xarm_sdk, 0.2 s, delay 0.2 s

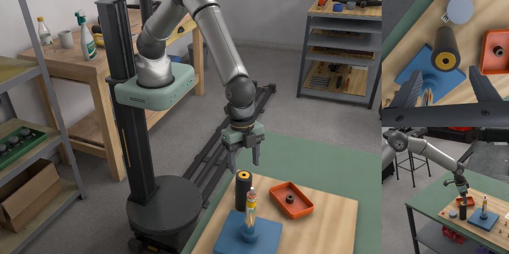R 557 -356 182, 12 -10 -99, 64 77 0, 65. Base. Camera 780 -1072 801, -40 74 -54, 89 45 -5
arm.set_servo_cartesian([557.4, -355.9, 181.9, -180.0, 9.1, 140.5])
arm.set_gripper_position(506)
base.move(0.0, 0.0, 0.0)

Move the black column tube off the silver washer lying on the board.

arm.set_servo_cartesian([556.4, -352.4, 165.0, -180.1, 9.0, 140.5])
